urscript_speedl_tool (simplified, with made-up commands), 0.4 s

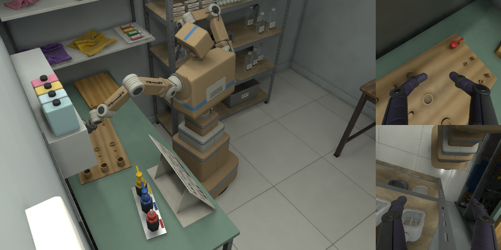R -37 1162 2005, 0 100 0, -68 0 -73, 126, tips 0 -74 146, 0 74 147. L -613 1283 1313, -51 81 28, 18 -22 96, 45, tips 0 31 146, 0 -31 146. Base. Camera 1400, 0 68 73, 100 1 0

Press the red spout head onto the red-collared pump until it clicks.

right: speedl(in_tool([0.000, 0.000, 0.000, 0.00, 0.00, 0.00]), a=5)
right: rq_move(0)
right: set_thumb([0.000, 0.000, 0.000])
right: set_index([0.000, 0.000, 0.000])
left: speedl(in_tool([0.128, 0.113, 0.175, -0.08, 0.31, 0.58]), a=5)
left: rq_move(165)
left: set_thumb([0.000, 0.000, 0.000])
left: set_index([0.000, 0.000, 0.000])
set_base([0.000, 0.000, 0.000])
